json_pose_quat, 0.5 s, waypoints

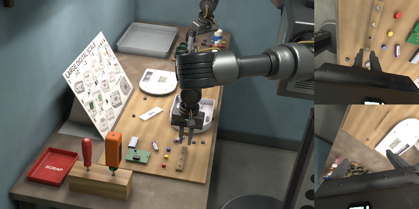R 450 -291 199, 11 -9 -99, 64 77 0, 110. L 416 261 60, 0 0 -100, 100 1 0, 20. Base. Camera 311 1420 936, 16 -83 -53, -98 -21 5
{"right": {"position": [0.450, -0.291, 0.199], "rotation": [0.065, 0.340, 0.938, -0.023], "gripper": 0.110}, "left": {"position": [0.416, 0.261, 0.060], "rotation": [0.000, -0.703, -0.711, -0.002], "gripper": 0.020}, "base": [0.000, 0.000, 0.000]}

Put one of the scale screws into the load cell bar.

{"left": {"position": [0.417, 0.263, 0.041], "rotation": [0.001, -0.703, -0.712, -0.002]}}
